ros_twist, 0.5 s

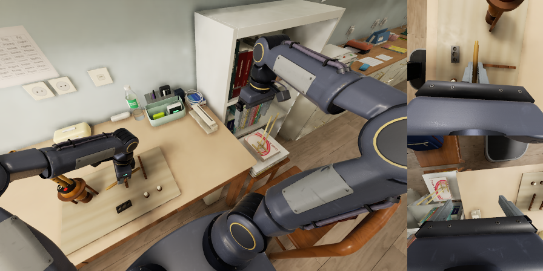R 318 -387 1102, 0 0 -100, 0 100 0, 110. L 459 129 867, 0 42 -91, 100 1 0, 10. Base. Camera 40 -39 1479, 57 -32 -76, -49 -87 0

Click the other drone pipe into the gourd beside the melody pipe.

right_twist: {linear: {x: 0.000, y: 0.001, z: 0.000}, angular: {x: 0.00, y: 0.00, z: 0.00}}
right_gripper: {position: 0.110}
left_twist: {linear: {x: -0.071, y: 0.066, z: 0.089}, angular: {x: -0.70, y: -0.01, z: -0.01}}
left_gripper: {position: 0.000}
cmd_vel: {linear: {x: 0.000, y: 0.000}, angular: {z: 0.000}}
